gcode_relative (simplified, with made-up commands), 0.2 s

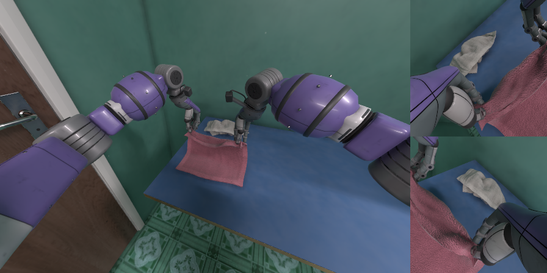R 629 4 892, -27 4 -96, 95 14 -26, 4, tips 16 41 123, 20 60 125, 4 60 124, -13 57 122. L 654 199 892, -27 3 -96, -89 37 26, 0, tips 16 -44 122, 21 -59 125, 4 -59 124, -12 -56 122. Base. Head 14 36. Camera 203 22 1202, 79 20 -58, 25 -97 0

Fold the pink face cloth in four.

T1 G91 G1 X9.1 Y-1.0 Z-9.9 A0.0 B0.0 C0.0 S0.0
T2 G91 G1 X9.5 Y-1.1 Z-10.3 A0.0 B0.0 C0.0 S0.0
